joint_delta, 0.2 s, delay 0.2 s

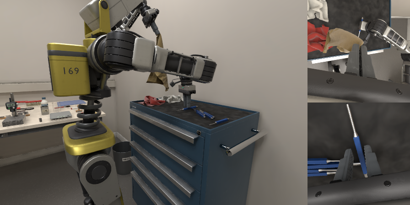R joints 80 13 -81 73 -106 92 -106, 523 -37 427, 9 -2 -100, 25 97 0, 22. L joints 125 37 -68 76 -69 107 -139, 443 163 855, 34 -37 -87, -26 -92 29, 2. Torso joints 484. Base. Camera -117 -626 614, 55 81 -20, 83 -56 0

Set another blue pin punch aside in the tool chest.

R488501491500489484504500 L500500500500500500500498 B500500500
